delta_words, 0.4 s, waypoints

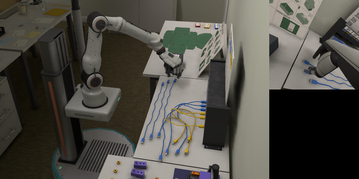R 232 1085 1809, 4 100 4, 92 -2 -39, 27, tips 21 33 177, 22 99 178, 8 62 105, -14 57 93, -30 56 84. Base. Camera 1144, -2 55 83, 100 3 0

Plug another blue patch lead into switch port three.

R right 1 down 1 tipaway 0t500501500i500500500m500500500r500500500l500500500 B500500500
